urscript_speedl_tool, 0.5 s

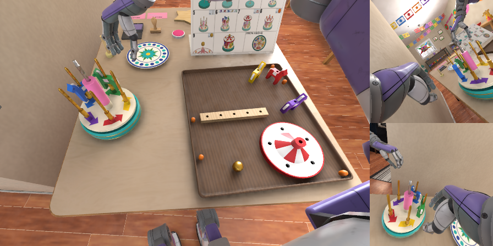R -171 259 384, -11 97 -23, -92 -1 38, 45, tips 15 17 125, 21 77 125, 4 77 126, -13 78 122. L -472 297 207, 10 87 49, -17 50 -85, 10, tips 15 -34 125, 21 -60 126, 4 -59 125, -12 -60 122. Base. Head -18 59. Camera 1205, 0 86 51, 100 0 0

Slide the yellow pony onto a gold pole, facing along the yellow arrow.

speedl(in_tool([-0.145, -0.180, 0.011, -0.04, 0.01, 0.15]), a=5) # right
rq_move(137) # right
set_thumb([0.000, 0.000, 0.000]) # right
set_index([0.000, 0.000, 0.000]) # right
set_middle([0.000, 0.000, 0.000]) # right
set_ring([0.000, 0.000, 0.000]) # right
speedl(in_tool([0.000, 0.000, 0.000, 0.00, 0.00, 0.00]), a=5) # left
rq_move(227) # left
set_thumb([0.000, 0.000, 0.000]) # left
set_index([0.000, 0.000, 0.000]) # left
set_middle([0.000, 0.000, 0.000]) # left
set_ring([0.000, 0.000, 0.000]) # left
set_base([0.000, 0.000, 0.000])
set_head([0.00, 0.00])
